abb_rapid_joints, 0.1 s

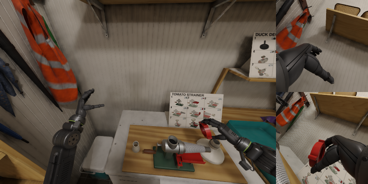R joints -35 70 17 109 -2 26 72, 469 -336 251, 58 51 -63, 55 33 77, 73, tips 13 -6 104, 18 80 105, 4 79 106, -10 73 102, -23 75 91. L joints -1 14 13 133 35 -24 51, 508 242 401, 77 -64 0, -53 -64 -55, 81, tips 13 10 103, 18 -89 104, 3 -90 105, -11 -90 102, -24 -88 86. Torso joints 844. Base. Camera 141 5 685, 84 6 -54, 7 -100 0
T_ROB_R: MoveAbsJ [-35.1,70.3,17.3,109.3,-2.3,26.1,72.4], vmax, fine, tool0;
T_ROB_R: g_MoveTo 73.2;
T_ROB_R: Set_thumb [12.5,-6.4,104.5];
T_ROB_R: Set_index [17.6,80.0,105.3];
T_ROB_R: Set_middle [3.9,78.9,105.6];
T_ROB_R: Set_ring [-10.2,72.9,102.1];
T_ROB_R: Set_little [-23.4,74.9,91.3];
T_ROB_L: MoveAbsJ [-1.0,14.1,12.6,132.9,34.5,-24.4,50.5], vmax, fine, tool0;
T_ROB_L: g_MoveTo 80.6;
T_ROB_L: Set_thumb [12.7,10.4,103.3];
T_ROB_L: Set_index [17.7,-89.1,104.2];
T_ROB_L: Set_middle [3.3,-89.6,105.2];
T_ROB_L: Set_ring [-10.5,-90.1,102.1];
T_ROB_L: Set_little [-23.6,-87.9,85.7];
Set_torso [844.1];
Set_base [0.0,0.0,0.0];

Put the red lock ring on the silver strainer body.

T_ROB_R: MoveAbsJ [-41.0,66.3,20.2,98.4,0.3,42.0,75.9], vmax, fine, tool0;
T_ROB_R: g_MoveTo 58.2;
T_ROB_R: Set_thumb [12.6,14.0,107.6];
T_ROB_R: Set_index [16.8,63.7,106.0];
T_ROB_R: Set_middle [4.5,70.3,105.3];
T_ROB_R: Set_ring [-10.2,72.8,102.1];
T_ROB_L: MoveAbsJ [-0.9,14.0,12.6,132.7,34.4,-24.4,50.5], vmax, fine, tool0;
T_ROB_L: Set_thumb [12.7,10.3,103.3];
